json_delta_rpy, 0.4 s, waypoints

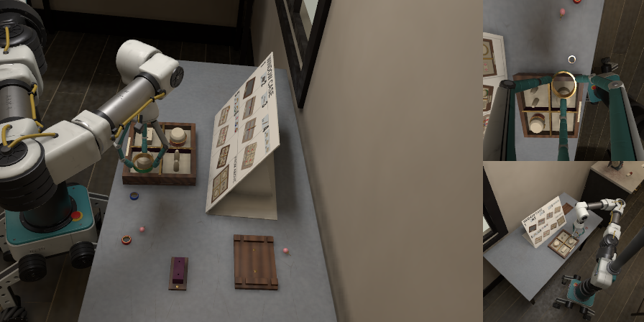R 290 -350 912, -1 -1 -100, -69 73 0, 56, tips 0 -34 199, 30 17 199, -30 17 199. Base. Camera 124 -1174 1707, 36 64 -68, 92 -38 12

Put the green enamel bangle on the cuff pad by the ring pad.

{"arm": {"position": {"x": 17.7, "y": 55.4, "z": -7.9}, "rotation": {"roll": 0.6, "pitch": -0.2, "yaw": -5.9}, "grip": 0.23, "thumb": {"thumb_x": 0.0, "thumb_y": 6.0, "thumb_z": -0.9}, "index": {"index_x": -10.7, "index_y": -6.1, "index_z": -2.4}, "middle": {"middle_x": 9.4, "middle_y": -5.4, "middle_z": -2.1}}, "base": {"forward": 0.0, "left": 0.1, "turn_left": 0.0}}
